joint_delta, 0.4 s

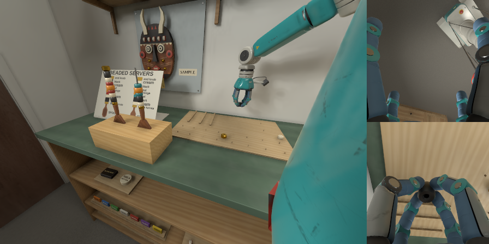R joints 48 102 -81 76 -66 61 87, 315 -704 917, -1 0 -100, 30 95 -1, 15, tips 0 -15 123, 13 0 123, 0 13 123, -15 0 123. L joints 112 49 -67 78 -66 111 -30, 454 160 1274, 0 0 -100, 0 -100 0, 126, tips 0 73 123, 73 0 123, 0 -73 123, -73 0 123. Torso joints 478. Base. Head -49 26. Camera 137 -69 1103, 59 -68 -44, -75 -66 0

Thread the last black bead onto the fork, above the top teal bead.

R572524562649419585532485t500507496i488500494m500489495r511500495 B500500500
